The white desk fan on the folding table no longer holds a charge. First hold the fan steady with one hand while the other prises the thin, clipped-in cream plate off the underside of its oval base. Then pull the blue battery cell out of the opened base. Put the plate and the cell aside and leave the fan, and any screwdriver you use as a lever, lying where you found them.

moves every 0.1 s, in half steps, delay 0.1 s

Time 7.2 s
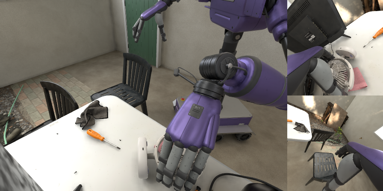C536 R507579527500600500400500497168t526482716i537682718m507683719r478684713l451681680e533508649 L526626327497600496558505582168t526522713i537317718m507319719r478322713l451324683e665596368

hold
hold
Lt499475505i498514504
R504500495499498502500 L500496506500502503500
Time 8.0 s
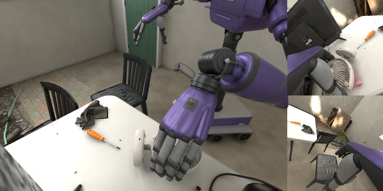C536 R509585518497600498402496481168t526481716i537682718m507683719r478684713l451681680e533512647 L520625337497600495568505573168t526522713i537317718m506319719r478322713l451324683e664595367

R524542433491466508500 L468494570500528503500
R521540436489466509500 L469494569503528503500
R523542438489466509500 L469496571503528503500
R524544436488466508500e500552506 L468496570503526505500
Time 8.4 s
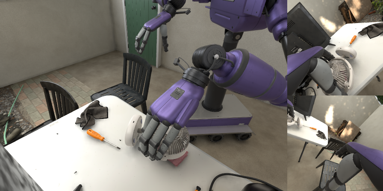C536 R513595504492599493411490456168t526481716i537682718m507683719r478684713l451681680e533519645 L513625352497600496582505557168t526522713i537317718m506319719r478322713l451324683e660594366

R524542436488468508500e502550501 L468496570503526505500
R523542438488468508500e502550504 L468496570505528504500
R520540438488468508500 L468494570503528503500
R520542438488468508500 L470498567503526505500
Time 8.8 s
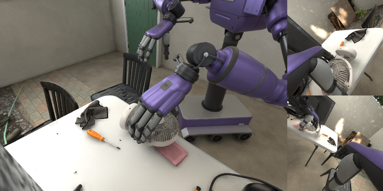C536 R517603491490599487423484438168t526481716i537682718m507683719r478684713l451681680e533524643 L507625365497600496591504542168t526522713i537317718m506319719r478322713l451324683e657593366

R521542436488468508500 L476506551503520505500
R521542436488468508500e505550494 L487518533503514505500
R520540435488468508500e505546491 L495524514
R518540436486468509500e506544487 L502524504
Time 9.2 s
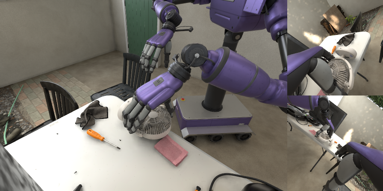C536 R521614475489597479445477420168t526481716i537682718m507683719r478684713l451681680e534532638 L502629375496600496596505528168t526522713i537317718m506319719r478322713l451324683e653594367

R520542438488468508500 L503518500t501474505i498513504m501508501
R520540438488468508500 L503510500
R518540436488468508500 L503506500
R517538441488472508500
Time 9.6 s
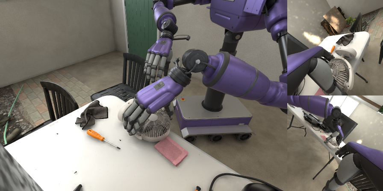C536 R525623461491596472468471410168t526481716i537682718m507683719r478684713l451681680e535534630 L501632375494600498596507529168t526522713i536317718m507319720r478323713l451324683e656596368

R510522464490484505500
R505504488
hold
R502498501494502500500
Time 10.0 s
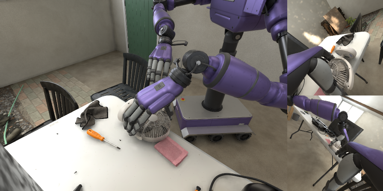C536 R526626456491594468476467409168t526481716i537682718m507683719r478684713l451681680e535536627 L501632375494600498595507529168t526522713i536317718m507319720r478323713l451324683e656596368

hold
hold
R503496500500500500500
Re498484490
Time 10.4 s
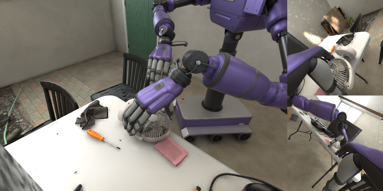C536 R526626456491594467476465409168t526481716i537682718m507683719r478684713l451681680e535539628 L501632375494600498595507529168t526522713i536317718m507319720r478323713l451324683e656596368

hold
hold
R503500503 Lt499474505i499512504m501507500r501502500
L503496500500500500500
